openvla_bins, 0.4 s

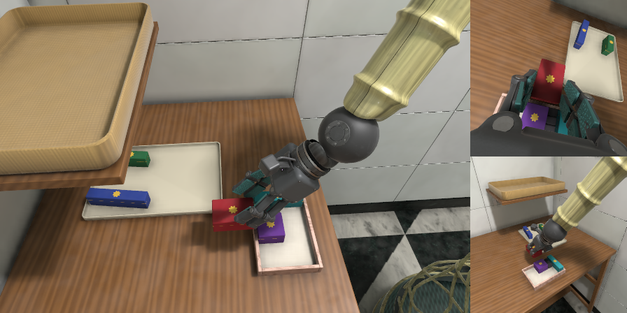R 26 92 590, -63 54 55, -6 -75 66, 54. Camera 615, -1 -67 -75

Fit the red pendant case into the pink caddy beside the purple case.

185 156 107 128 128 128 105
